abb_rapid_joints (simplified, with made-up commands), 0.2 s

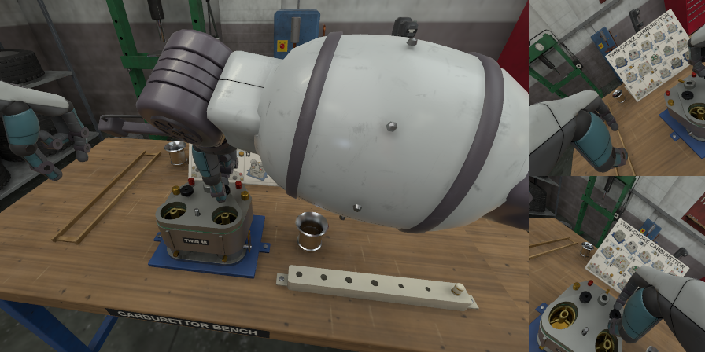R joints 131 36 -84 115 60 -85 74, 735 -5 994, 5 1 -100, 99 10 5, 8, tips 22 38 153, 23 78 155, 9 56 79. L joints 151 66 -100 120 76 -74 55, 702 279 1043, 1 0 -100, -100 3 -1, 23, tips 22 -28 153, 22 -88 155, 9 -54 92. Torso joints 301. Camera 385 -147 1284, 80 14 -59, 16 -99 -1
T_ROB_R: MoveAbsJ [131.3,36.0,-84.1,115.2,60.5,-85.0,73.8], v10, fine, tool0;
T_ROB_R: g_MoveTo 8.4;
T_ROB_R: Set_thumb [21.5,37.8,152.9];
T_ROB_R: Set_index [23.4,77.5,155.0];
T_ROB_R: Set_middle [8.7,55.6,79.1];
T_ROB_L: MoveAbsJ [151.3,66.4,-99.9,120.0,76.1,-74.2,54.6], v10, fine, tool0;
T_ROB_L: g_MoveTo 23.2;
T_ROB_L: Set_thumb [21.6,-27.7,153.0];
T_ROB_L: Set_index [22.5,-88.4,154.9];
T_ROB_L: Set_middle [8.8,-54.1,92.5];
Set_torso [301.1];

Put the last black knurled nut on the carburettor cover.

T_ROB_R: MoveAbsJ [131.1,36.0,-84.2,115.2,60.2,-84.9,73.8], v20, fine, tool0;
T_ROB_R: g_MoveTo 0.0;
T_ROB_R: Set_thumb [22.9,46.1,150.7];
T_ROB_R: Set_index [24.5,69.1,152.6];
T_ROB_R: Set_middle [8.7,55.8,79.2];
T_ROB_L: Set_thumb [21.9,-27.3,153.0];
T_ROB_L: Set_index [22.4,-88.5,154.9];
T_ROB_L: Set_middle [8.8,-54.1,92.6];
